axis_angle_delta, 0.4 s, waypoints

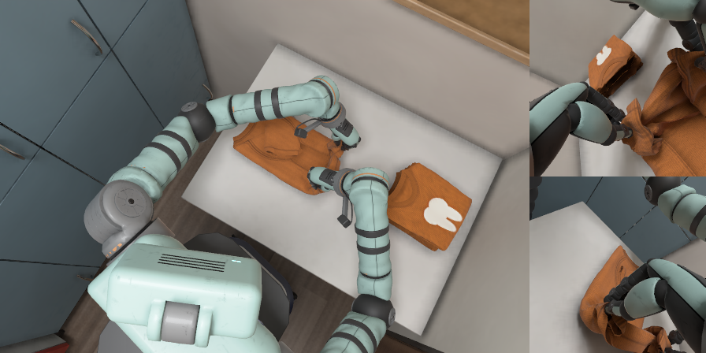R 428 21 96, 0 0 -100, -12 99 0, 0, tips 10 32 105, 18 39 104, 4 42 104. L 549 46 97, 1 0 -100, -26 97 0, 1, tips 12 -31 105, 18 -45 106, 4 -42 106. Base. Camera 171 -40 1146, 17 16 -97, 69 -73 0

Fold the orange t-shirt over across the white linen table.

right position: -0.3 1.4 1.2; rotation: 1.00 0.03 0.02 0.2; gripper: 0.0; thumb: 0.7 3.5 -2.0; index: -0.4 -2.1 -1.3; middle: 0.0 -1.0 -0.6
left position: -0.1 1.5 1.2; rotation: 0.28 0.94 -0.21 0.1; gripper: 0.0; thumb: 0.5 -3.4 -1.9; index: -0.2 2.4 -1.3; middle: 0.0 1.1 -0.7
base: -0.1 0.0 0.0
